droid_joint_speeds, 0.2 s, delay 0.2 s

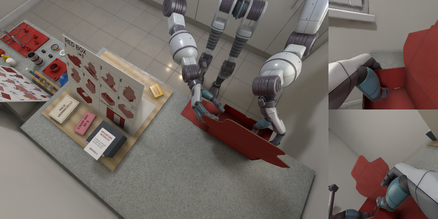R joints 23 21 -40 89 22 6 82, 684 73 932, 29 96 -6, 94 -27 21, 43, tips 25 31 153, 29 90 154, 8 99 155. L joints 20 18 -19 101 -22 -82 111, 714 290 879, 60 -10 -80, -17 -99 0, 34, tips 21 -31 153, 30 -85 155, 6 -85 155. Torso joints 569. Base. Camera 1010 -28 1620, -33 -17 -93, -41 91 -2

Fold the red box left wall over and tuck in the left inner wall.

[0.00, 0.00, 0.00, 0.00, 0.00, 0.00, 0.00, 0.66, -0.002, -0.023, 0.003, 0.005, 0.006, 0.000, 0.000, 0.000, 0.000, 0.02, 0.04, 0.03, 0.00, 0.13, 0.06, -0.08, 0.75, 0.002, 0.010, 0.000, 0.000, 0.022, 0.000, 0.000, 0.020, 0.000, 0.000, 0.000, 0.000, 0.00]
